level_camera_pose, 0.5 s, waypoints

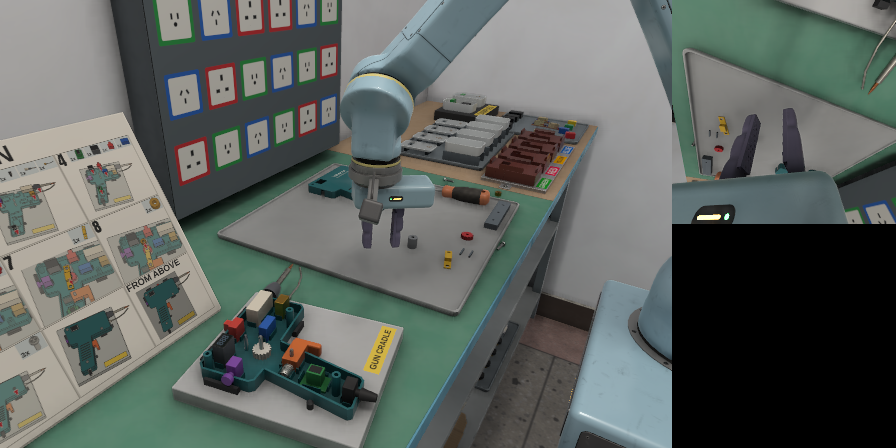R 54 328 587, 0 100 0, -99 0 -10, 28. Base. Camera 414, 1 46 89, 100 -1 0
R514582397500600500401500490028 B500500500

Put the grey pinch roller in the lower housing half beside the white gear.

R530588423500600499407500464028
